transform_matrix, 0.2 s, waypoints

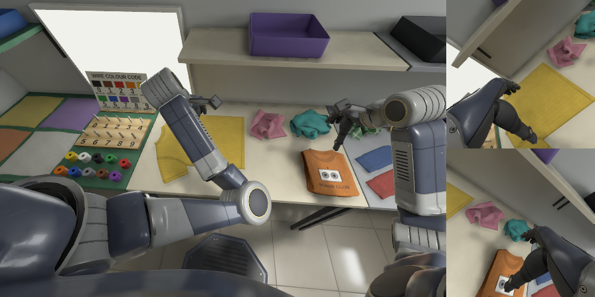R 518 -274 1001, 0 0 -100, 100 0 0, 96, tips 15 -12 123, 21 106 124, 4 106 125, -13 107 122, -28 104 102. L 478 174 1000, 0 0 -100, -100 0 0, 96, tips 15 12 123, 21 -106 124, 4 -106 125, -13 -107 122, -28 -104 102. Base. Head 11 55. Camera 104 12 1411, 56 11 -82, 20 -98 0
right matrix: 0.000 1.000 -0.002 0.518 1.000 0.000 0.003 -0.274 0.003 -0.002 -1.000 1.001; gripper: 0.096; thumb: 0.015 -0.012 0.123; index: 0.021 0.106 0.124; middle: 0.004 0.106 0.125; ring: -0.013 0.107 0.122; little: -0.028 0.104 0.102
left matrix: 0.000 -1.000 -0.003 0.478 -1.000 0.000 0.002 0.174 -0.002 0.003 -1.000 1.000; gripper: 0.096; thumb: 0.015 0.012 0.123; index: 0.021 -0.106 0.124; middle: 0.004 -0.106 0.125; ring: -0.013 -0.107 0.122; little: -0.028 -0.104 0.102
base: 0.000 0.000 0.000
head: 0.197 0.958

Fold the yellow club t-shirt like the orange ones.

right matrix: 0.000 1.000 -0.002 0.517 1.000 0.000 0.004 -0.277 0.004 -0.002 -1.000 1.001
left matrix: 0.000 -1.000 -0.002 0.477 -1.000 0.000 0.003 0.172 -0.003 0.002 -1.000 1.001
base: 0.004 0.018 0.024
